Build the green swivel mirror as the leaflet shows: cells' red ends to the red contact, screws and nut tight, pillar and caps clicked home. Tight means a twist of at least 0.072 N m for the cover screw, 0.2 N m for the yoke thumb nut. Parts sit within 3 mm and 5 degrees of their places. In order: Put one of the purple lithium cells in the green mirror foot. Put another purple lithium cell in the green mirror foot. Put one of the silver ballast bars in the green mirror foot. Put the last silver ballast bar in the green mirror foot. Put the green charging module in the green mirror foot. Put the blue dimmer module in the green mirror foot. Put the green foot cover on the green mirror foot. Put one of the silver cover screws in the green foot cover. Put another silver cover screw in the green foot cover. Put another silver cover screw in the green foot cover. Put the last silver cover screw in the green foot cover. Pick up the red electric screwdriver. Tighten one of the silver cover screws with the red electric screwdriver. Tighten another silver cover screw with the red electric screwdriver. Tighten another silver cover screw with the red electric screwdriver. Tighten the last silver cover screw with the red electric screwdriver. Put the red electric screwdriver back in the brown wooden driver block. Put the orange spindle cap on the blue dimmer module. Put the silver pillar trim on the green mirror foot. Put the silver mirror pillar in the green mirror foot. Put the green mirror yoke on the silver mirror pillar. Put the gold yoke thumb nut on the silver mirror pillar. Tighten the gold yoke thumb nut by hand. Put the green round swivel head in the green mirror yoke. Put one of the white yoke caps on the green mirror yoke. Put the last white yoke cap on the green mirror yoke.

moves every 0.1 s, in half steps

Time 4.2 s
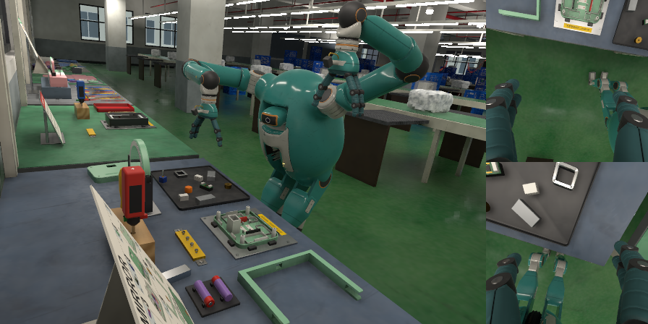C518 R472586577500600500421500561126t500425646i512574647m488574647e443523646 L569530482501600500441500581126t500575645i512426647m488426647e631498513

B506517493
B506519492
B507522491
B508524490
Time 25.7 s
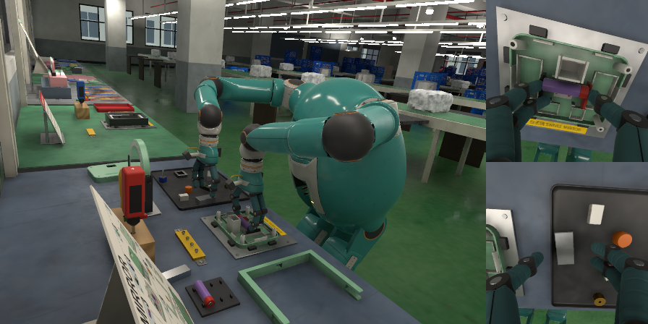C518 R480605497500600500441500581062t500460646i512539647m488539647e473535571 L513610458500600499437501578056t500537645i512459647m488469646e551532397

Rt500511500i500488500m500488500 Lt500502500i500497500m500497500
Rt500505499i500496499m500496499 Lt500504500i500497500m500495500
Rt500502500i500498500m500498500 Lt500507500i500494500m500491500
Rt500504499i500496499m500496499 Li500497500m500490501
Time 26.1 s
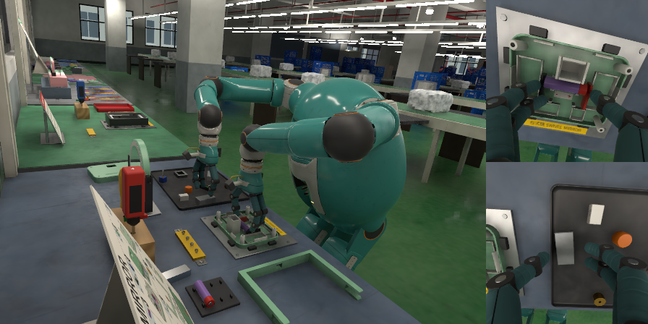C518 R480605497500600500441500581049t500467645i512533647m488533647e473535571 L513610458500600499437500578064t500541645i512456647m488464646e551532397

Rt500514497i500489498m500489498 Li500501500
Rt500501500i500499500m500499500 Lt500501500
Rt500508498i500493499m500493499 Lm500495500
R500500500t500495501i500503501m500503501 Lm500494500
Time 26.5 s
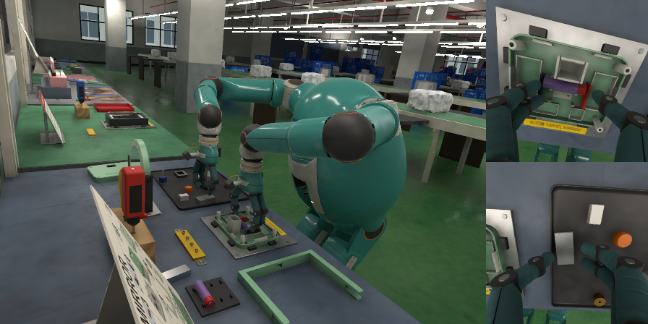C518 R480605497500600500441500581034t500474644i512526646m488526646e473535571 L513610458500600499437500578069t500545645i512456647m488460646e551532397

Rt500497501 Lm500493500
L502492500
L502472500m500492501
L498452492500490500500m500498500
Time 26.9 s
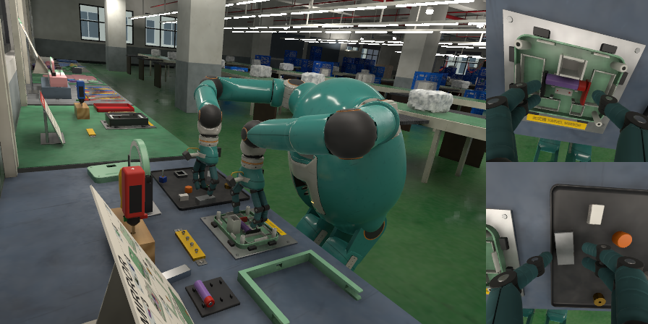C518 R480605497500600500441500581041t500470645i512529647m488529647e473535571 L513606458500600499436501577073t500545645i512456647m488454647e552530397

L490444473500468500500m500502500
L484454454502444500500
L479478441502424502500
L479500431500414500500e536488484
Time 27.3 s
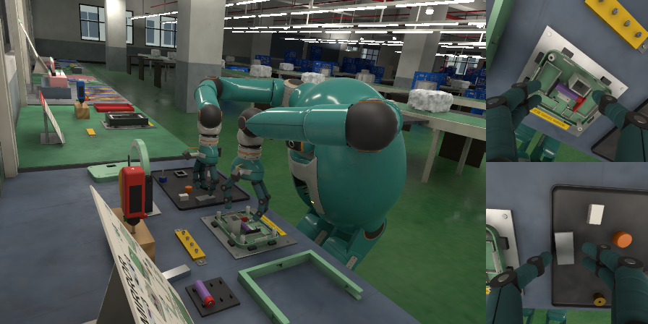C518 R480605497500600500441500581041t500470645i512529647m488529647e473535571 L509599447500600500408500539072t500545645i512456647m488456647e558525394

L476506427500410500500
L477506429500410502500
L479508429500410500500
L479508429500412500500
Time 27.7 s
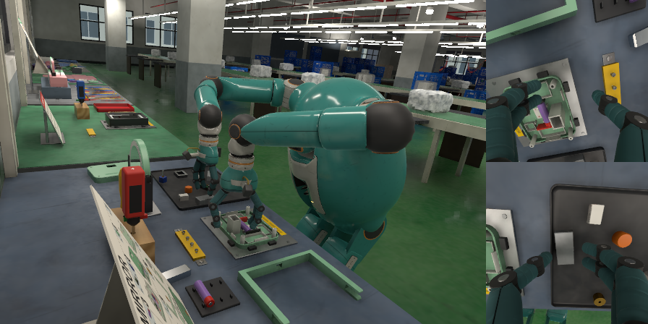C518 R480605497500600500441500581041t500470645i512529647m488529647e473535571 L504600431500600500404500471072t500545645i512456647m488456647e565525391

L477508429500412500500
L477508429500410500500e511500496
L477508429500410502500e506496499
L477508429500410502500
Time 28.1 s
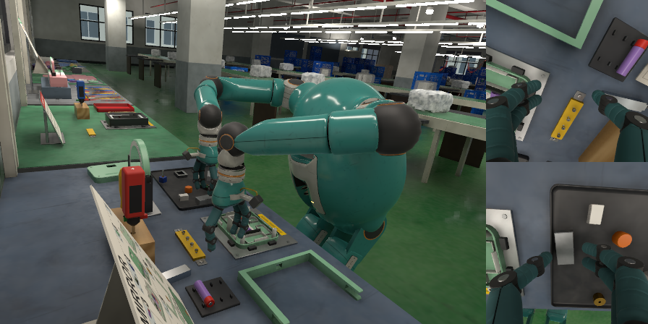C518 R480605497500600500441500581041t500470645i512529647m488529647e473535571 L500602417500600500438500422072t500545645i512456647m488456647e567525390

L479508429500412500500
L479510429500412500500
L477506429500410500500
L477506429500410500500
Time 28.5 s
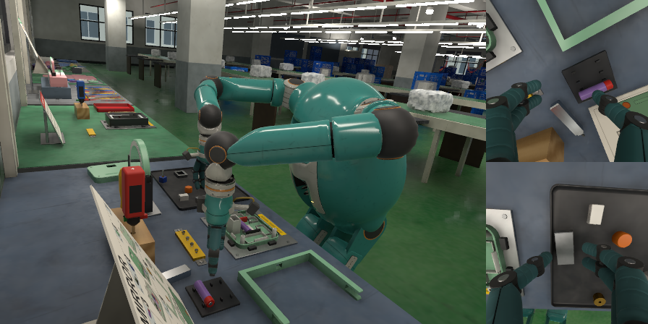C518 R480605497500600500441500581041t500470645i512529647m488529647e473534571 L494604399500600501510501401072t500545645i512456647m488456647e566527391

L479508431498412500500
L481508441498424500500
L486510454500442500500
L489510470500462502500
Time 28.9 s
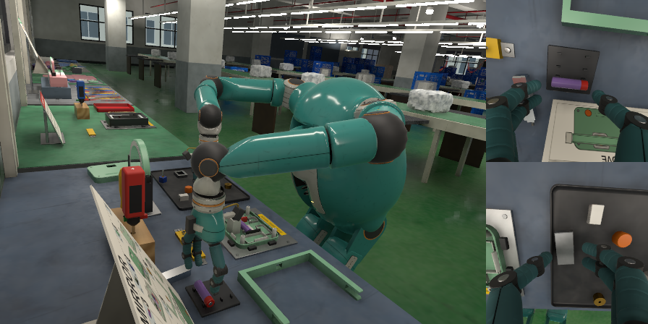C518 R480605497500600500441500581041t500470645i512529647m488529647e473534571 L490606388500600501558500419071t500545645i512456647m488456647e563529392

L495504487498484502500
L499500496498496500500
hold
hold
L500522502
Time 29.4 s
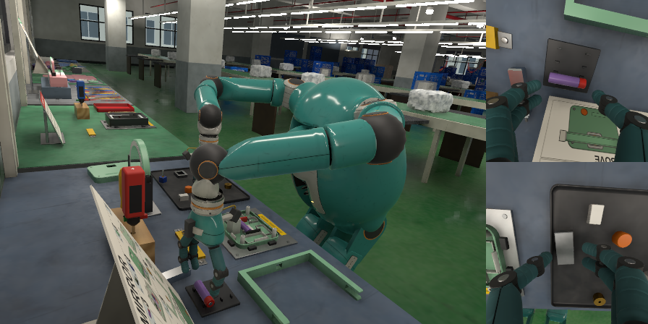C518 R480605497500600500441500581041t500470645i512529647m488529647e473534571 L490606387500600500562500421071t500545645i512456647m488456647e562530392

L500540502e492510502
L500538500
L498522500
L500510500
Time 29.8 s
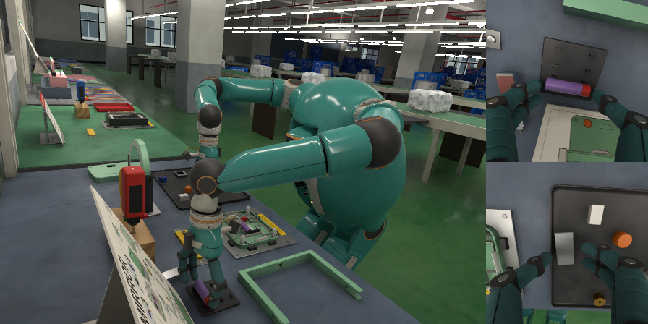C518 R480605497500600500441500581041t500470645i512529647m488529647e473535571 L490613387500600500562500421071t500545645i512456647m488456647e561532392

hold
L500500500
hold
Lt500496500i500504500m500504500
Lt500495500i500505500m500505500
Lt500495500i500505500m500505500
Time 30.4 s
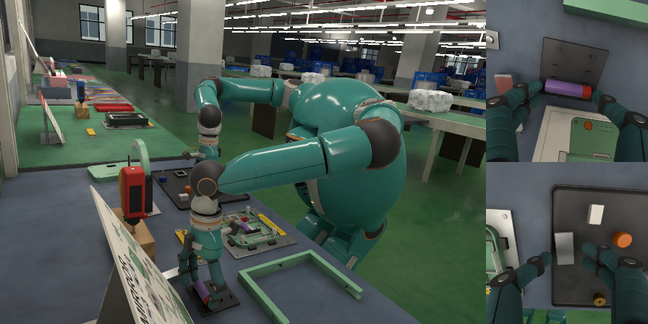C518 R480605497500600500441500581041t500470645i512529647m488529647e473535571 L490614387500600500562500421068t500543645i512458647m488458647e561532392

Lt500495500i500505500m500505500
Lt500496500i500505500m500505500
Li500503500m500502500
Lt500492499i500506499m500504499
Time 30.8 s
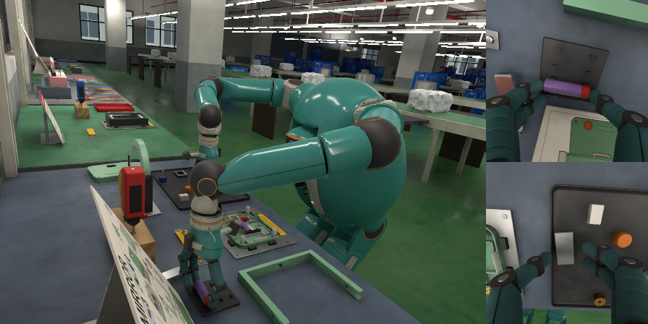C518 R480605497500600500441500581041t500470645i512529647m488529647e473535571 L490614387500600500562500421060t500539646i512461647m488463647e561532392

Lt500489498i500509499m500506499
hold
Lt500489498i500513498m500506499
hold
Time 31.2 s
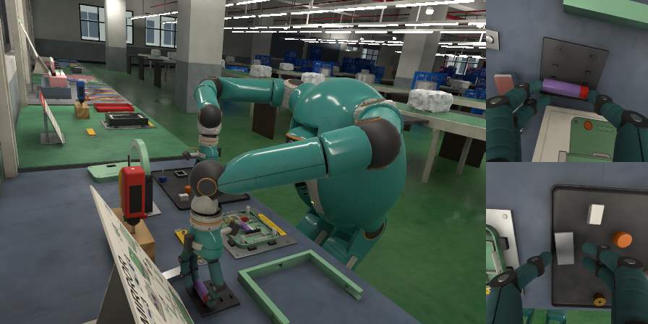C518 R480605497500600500441500581041t500470645i512529647m488529647e473535571 L490614387500600500562500421054t500536645i512460647m488470645e561532392

Li500512499m500503500
Lt500492499i500511499m500500501
L500498500t500494500i500510499m500498501
L500490500t500495500i500509499m500497501
L500480500t500496500m500497500
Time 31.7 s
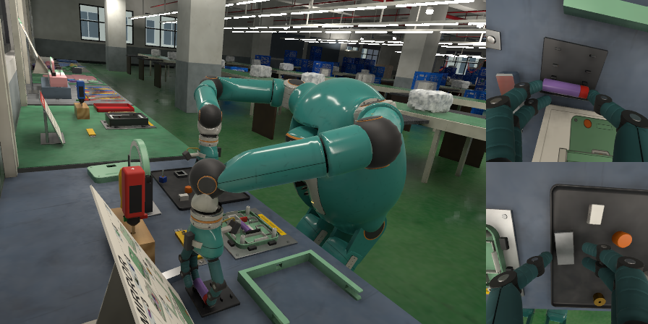C518 R480605497500600500441500581041t500470645i512529647m488529647e473535571 L490612387500600500562500421055t500537646i512460647m488470646e561532392

L503474503500506500500i500508499
L509472512500516500500
L522474538500548500500t500494499i500510499
L539480559500580500500t500493499i500511499m500501500
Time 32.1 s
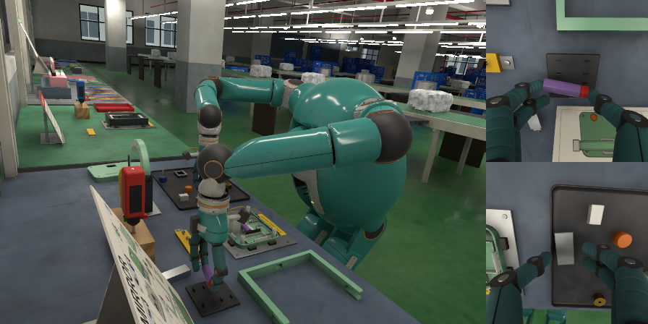C518 R480605497500600500441500581041t500470645i512529647m488529647e473535571 L493607393499600500539500408056t500537646i512460647m488468646e565529391

L548484572500596498500t500492499m500502500
L548486574500596498500
L546488572500596498500i500510499
L546490572500598498500t500493499i500509499e522482497
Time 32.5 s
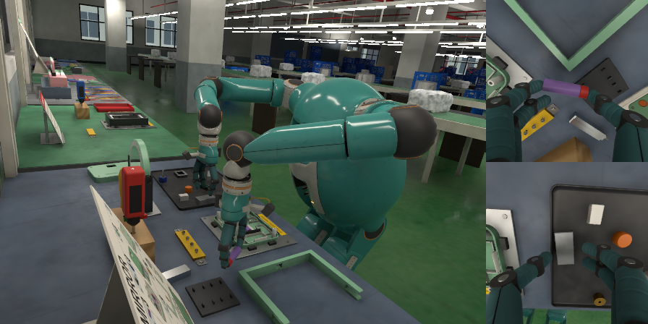C518 R480605497500600500441500581041t500470645i512529647m488529647e473535571 L504604408500600499466499406055t500537646i512460647m488470646e573525389

L546488574502600500500t500494499m500499500
L548488574502600500500t500495499i500508499
L550492573500598498500m500498500
L546488572500598498500
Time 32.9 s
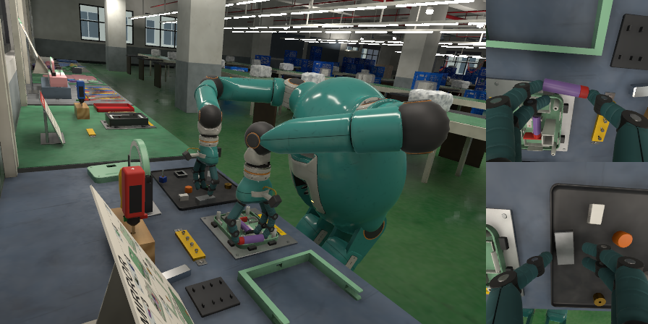C518 R480605497500600500441500581041t500470645i512529647m488529647e473534571 L514601423499600500415499447056t500537646i512460647m488469646e577523388

L540488575500598498500t500494499i500510499
L533488579500598500500t500493499i500511499m500501500e479494507
L518486586500600500500t500492499m500502500e457498511
L505488589500598498500e438508515
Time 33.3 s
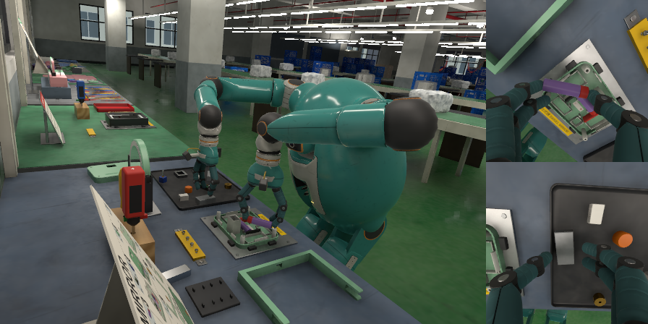C518 R480605497500600500441500581041t500470645i512529647m488529647e473535571 L521598443499600499405500530055t500537645i512460647m488469646e572522389

L491492592500596498500e419510525
L486502589500590498500t500493499i500509499e416512530
L487522566502564500500t500494499m500499500
L493542534502532500500
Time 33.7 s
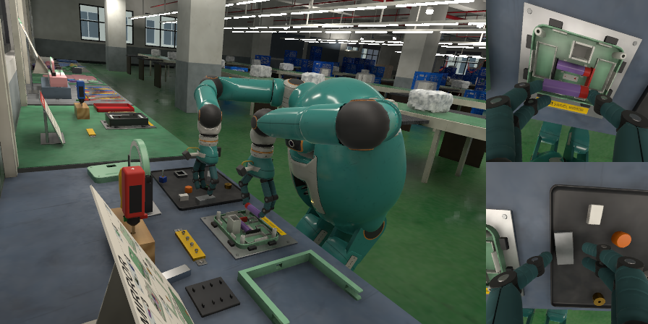C518 R480605497500600500441500581041t500470645i512529647m488529647e473534571 L519601459500600500436500576055t500537645i512460647m488469646e556525395

L499532513502514500500t500495499i500508499
Lm500499500
Lt500494499i500510499
Lt500493499
L500502500i500511499m500501500
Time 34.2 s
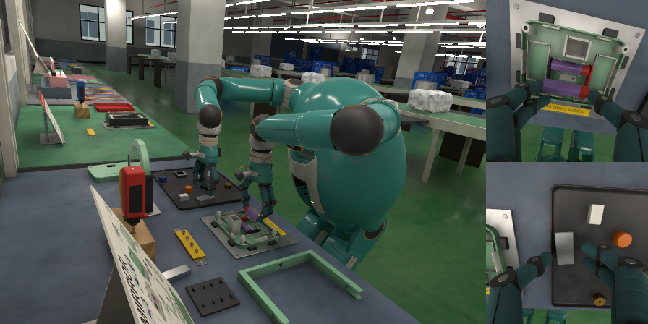C518 R480605497500600500441500581041t500470645i512529647m488529647e473534571 L518604460500600501439500579056t500537645i512460647m488469646e554528396

L498510502500498500500
L497518503500496500500
L497522503
L498520500i500509499
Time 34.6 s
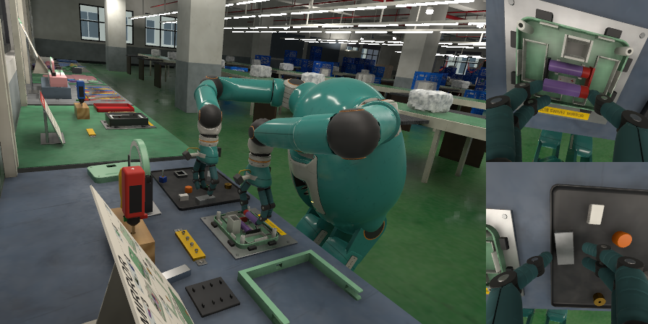C518 R480605497500600500441500581041t500470645i512529647m488529647e473535571 L518607460500600501437500578055t500537645i512460647m488469646e553530397

L500518500
L500516500
hold
hold
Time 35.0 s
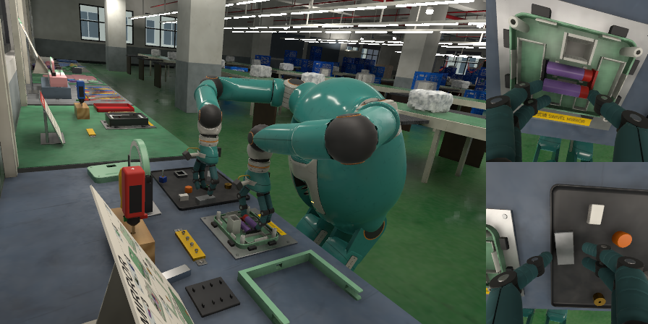C518 R480605497500600500441500581041t500470645i512529647m488529647e473535571 L518610460500600501437500578055t500537645i512460647m488469646e552532397

L500500500
Lt500494499m500499500
R500502500 Lt500496500i500506500
R502510498 Lt500499500i500502500m500499500
R501518496500498500500 Lt500501500i500499500
R501520496 Lt500502500i500498500m500498500
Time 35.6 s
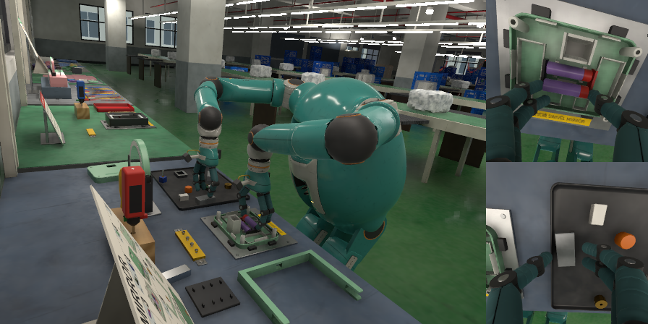C518 R481607497500600500440500580041t500470645i512529647m488529647e473536570 L518610460500600500437500578057t500538646i512460647m488469646e552532397

R500520498 L500498500t500503500i500497500m500497500
R498522500 L500488500t500504500i500496500m500495500
R500520500 L500476500m500491500
R500512500 L500470500i500500499
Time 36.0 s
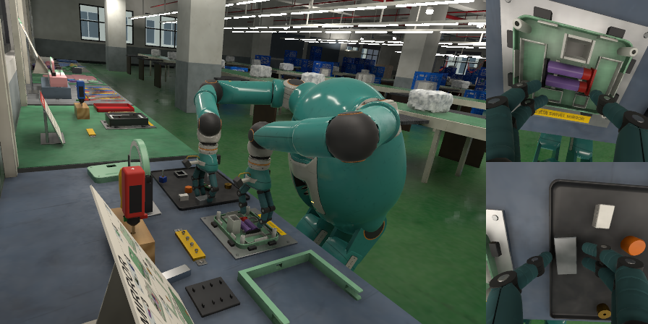C518 R481612496500600500440500580041t500470645i512529647m488529647e473539569 L518607460500600500437500578065t500542646i512456647m488464646e553531396

L500472500i500502500
L500484500
hold
Lm500499501
hold
Rt500504500i500496500m500496500
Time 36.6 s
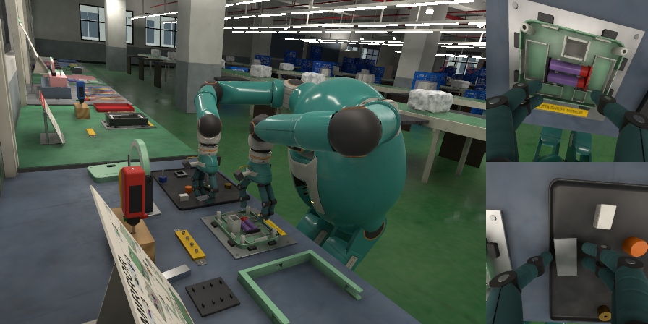C518 R480612496500600500440500580041t500470645i512529647m488529647e473539569 L518604460500600501437500578068t500543646i512458647m488458647e553529396

Rt500505500i500495500m500495500
Ri500495500m500495500
Rt500505500i500495500m500495500
Rt500500501i500495500m500495500
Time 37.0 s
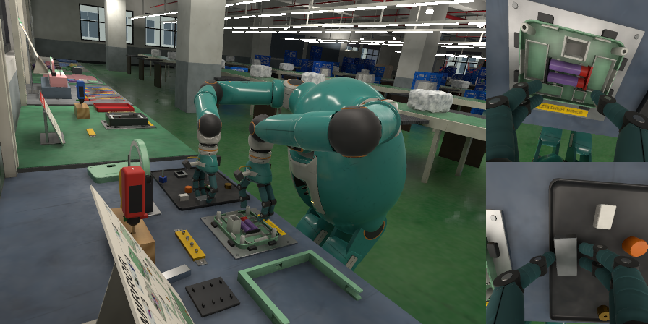C518 R480612496500600500440500580032t500475645i512524646m488524646e473539569 L518604460500600501437500578068t500543646i512458647m488458647e553529396

Rt500499500i500495500m500495500
Ri500495500m500495500
Rt500501500i500499500m500499500
Rt500510497i500495498m500495498
Rt500518494i500489496m500489496
Rt500523491i500484494m500484494
Rt500521492
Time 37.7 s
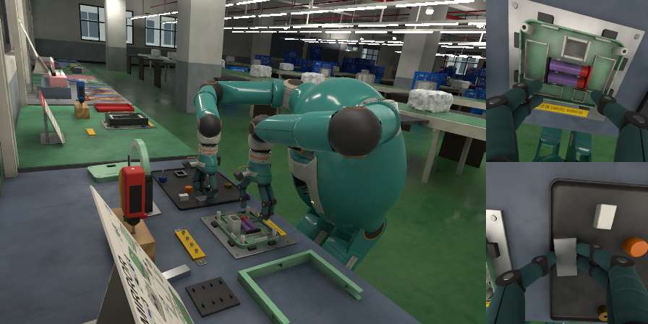C518 R480612496500600500440500580024t500478645i512519646m488519646e473539569 L518604460500600501437500578068t500543646i512458647m488458647e553529396

Rt500521492i500484494m500484494
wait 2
R502474500 L494482483500484500500t500492500i500508500m500508500
R505450497500492500500 L488460462500466500500t500488500i500512500m500512500
R524448479500458500500 L481438439500448500500t500488500i500512500m500512500e547454482
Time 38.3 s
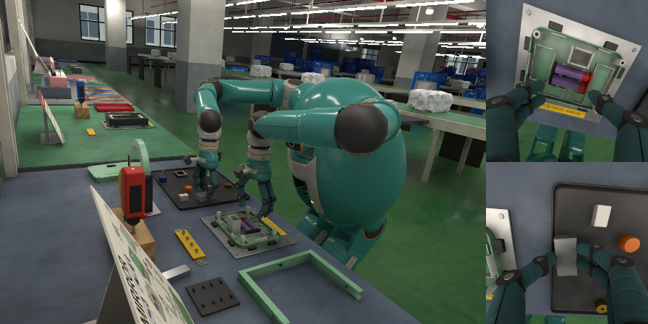C518 R481609496500600500439500580024t500478645i512519646m488519646e473536570 L517601458500600500431500572061t500539646i512461647m488461647e557526395

R547462463502424500500 L475424421500434500500t500488500i500512500m500512500e555450482
R558476455500408500500 L471412412500424500500t500488500i500513500m500513500e556454486
R558484453500404500500 L471410410500422500500t500494500i500505500m500505500
R560492455502404500500e514492442 L469412412500422500500t500495499i500504499m500504499
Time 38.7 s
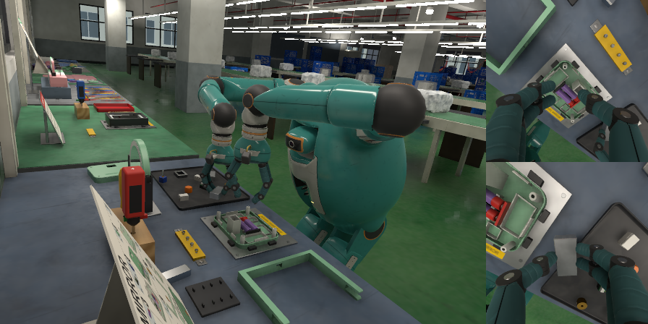C518 R492601487500600500403500525024t500478645i512519646m488519646e475534559 L510581438500600500402500521029t500523646i512477647m488477647e569516391

R560490455500404500500e516492441 L469412412500424500500t500497500i500504500m500504500
R558490455500404500500e519496445 L471410410500424500500t500497499i500503499m500503499
R558490453500404500500e522496442 L471410410500422500500t500494498i500505498m500506498
R558490453500404500500e524496442 L470414414500424500500t500499500i500501500m500501500
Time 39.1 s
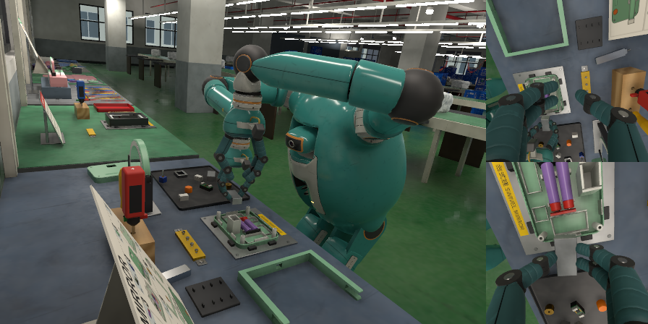C518 R505599477499600500411499454024t500478645i512519646m488519646e479532546 L503561418499600501407500462022t500519645i512481646m488481646e573510392

R555490451500402500500e528498441 L472422418500428500500t500496500i500503500m500503500
R550488446500402500500e533496442 L478442433498442500500t500501501i500501501m500500501
R545488443500404500500e537496441 L484470454498460500500t500499500i500501500m500502500
R536490437500404500500e539500441 L493490477498480500500t500502501m500500501
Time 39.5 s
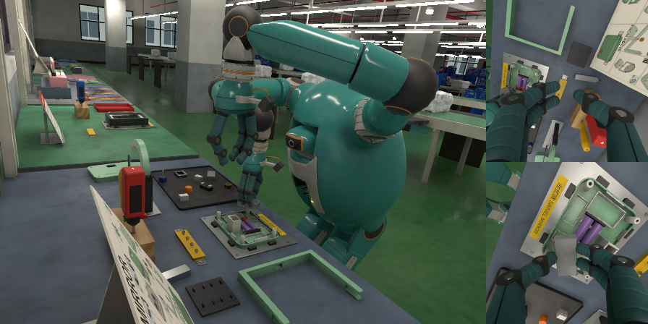C518 R517597465500600500467500406024t500478645i512519646m488519646e486532533 L498548403499600500433500426018t500518645i512482646m488482646e571507394

R526492431500404500500e544500438 L498498492498494500500
R514494423500404500500e550502438
R504500422500412502500e555506441
R500522443500438502500e544516456
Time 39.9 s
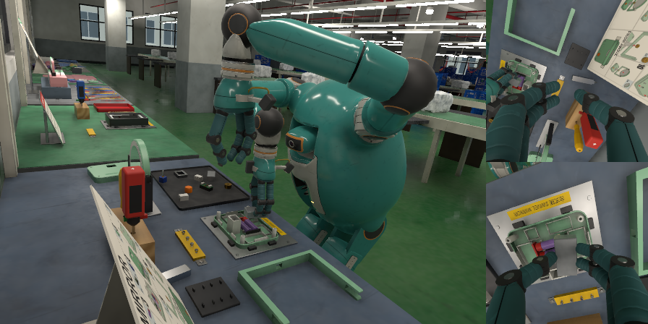C518 R520597449500600500536500407024t500478645i512519646m488519646e497532520 L498548402499600500435499424020t500519646i512482646m488482647e570507394

R500540469498466500500e524524477
R498530490498486500500
R498508498
hold
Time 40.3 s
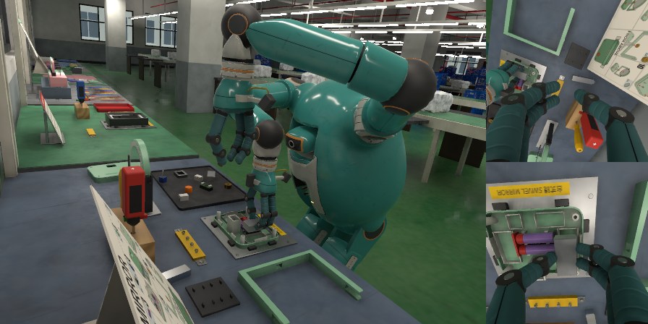C518 R520603445500600500550500413024t500478645i512519646m488519646e501536516 L498548402499600500435499424020t500519646i512482646m488482647e570507394

hold
R503508497
R507516496500498500500
R505520497
